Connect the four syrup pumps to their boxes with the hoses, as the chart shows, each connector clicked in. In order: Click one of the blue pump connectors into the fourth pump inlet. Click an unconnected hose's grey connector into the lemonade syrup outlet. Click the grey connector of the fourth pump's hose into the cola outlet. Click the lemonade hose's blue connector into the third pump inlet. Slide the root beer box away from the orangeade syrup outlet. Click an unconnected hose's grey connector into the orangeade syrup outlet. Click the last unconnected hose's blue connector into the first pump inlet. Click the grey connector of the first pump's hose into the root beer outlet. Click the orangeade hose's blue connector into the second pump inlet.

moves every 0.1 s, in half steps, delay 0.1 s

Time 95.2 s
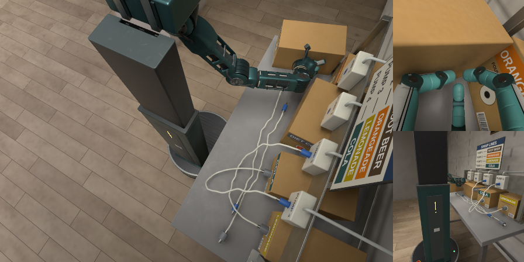C570 R608738411577546544553492416026t500481650i519511651m481511651e508697378

R423502474483478491500t500481500
R432506471479474491500t500499500
R436508470477472490500t500508500
R439510466478470488500t500511501
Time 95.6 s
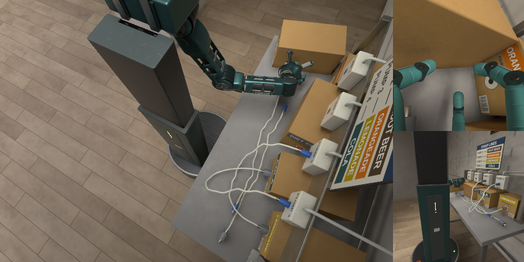C570 R591738406573548550564479426060t500454652i530517652m470517652e496703377

R441514464480470489500
R443516463479470491500
R445518465481474493500t500501500
R451518466487482494500
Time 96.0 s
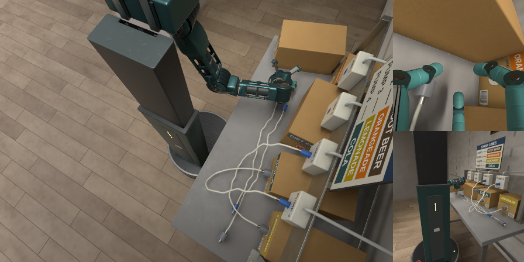C570 R579741399565550557576464446053t500465653i530517652m470518652e491705375

R462514474492490497500
R476512484
R491506493498498500500
hold
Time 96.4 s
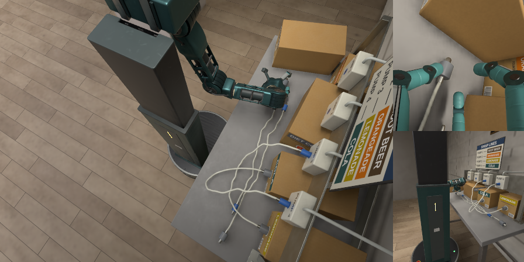C570 R570744393561552559579458456053t500465653i530517652m470518652e487706374

R500500500
hold
hold
R504504503500498500500
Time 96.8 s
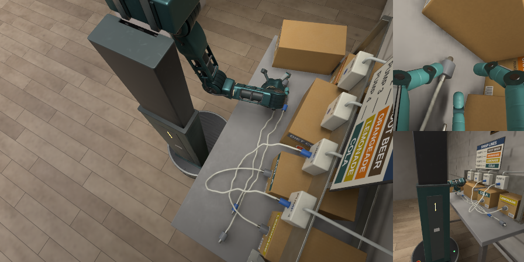C570 R570744393561553559579458456053t500465653i530517652m470518652e487706374

R507512507500496500500
R514524514500492500500
R519534519500490500500
R519536519498490500500
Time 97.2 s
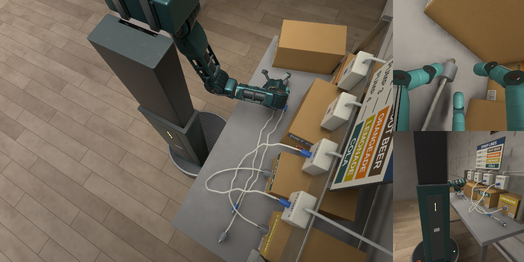C570 R572748395558552562581458459053t500465653i530517652m470518652e489705374

R516532515498492500500t500503500i498499500m502499500
R510524512t500505500i496498500m504498500
R507518507t500505500
R503512505t500505500i496498500m504498500
